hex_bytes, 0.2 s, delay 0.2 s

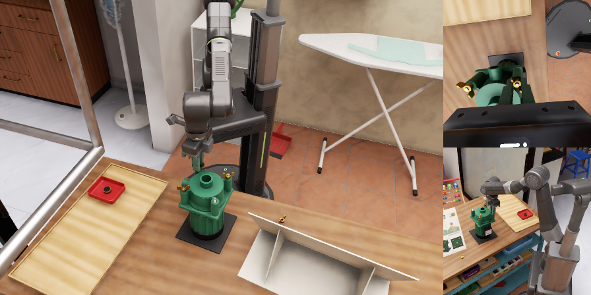R -59 802 797, 0 100 0, 40 0 91, 14. Base. Camera 1037, 1 67 74, 100 -2 0

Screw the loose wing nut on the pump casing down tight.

7FC7FE7D88008008009C8800800800
